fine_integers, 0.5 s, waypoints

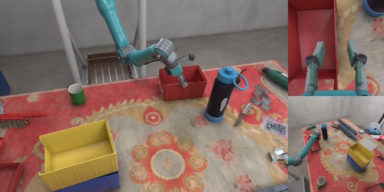R 878 358 144, 1 50 -87, 100 -6 -2, 44. Camera 1668 -20 853, -71 15 -69, 21 98 0
87753,35840,14385,-19905,-18556,-5099,4400

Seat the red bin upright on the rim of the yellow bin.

87732,35789,9598,-19908,-18556,-5122,4400
